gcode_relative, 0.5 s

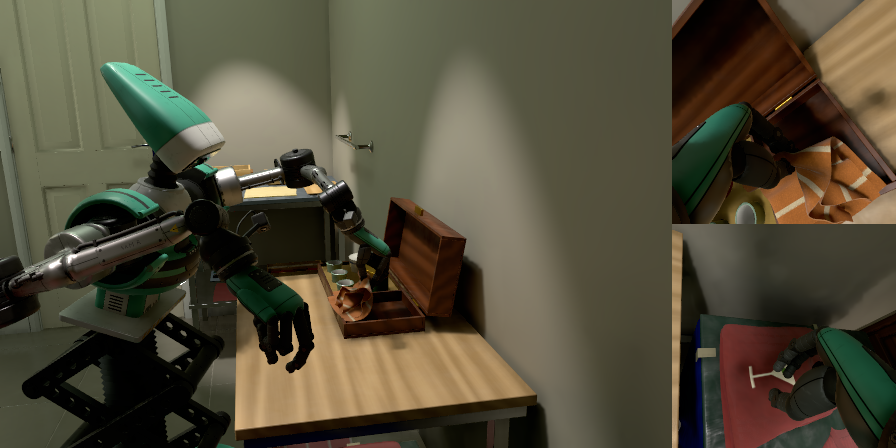R 475 -500 171, 0 0 -100, 93 -36 0, 20, tips 15 29 124, 24 64 125, 6 64 125, -10 40 66, -21 40 60. L 568 27 89, -15 -4 -99, -95 -27 15, 0, tips 12 -37 124, 25 -46 124, 7 -51 126, -10 -43 56, -22 -42 51. Base. Camera 642 -1217 547, -12 96 -24, 99 11 -3

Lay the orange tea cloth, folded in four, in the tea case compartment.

T1 G91 G1 X0.0 Y0.0 Z0.0 A0.0 B0.0 C0.0 S20.6
T2 G91 G1 X38.4 Y10.5 Z-36.9 A-4.0 B13.3 C-0.5 S0.0
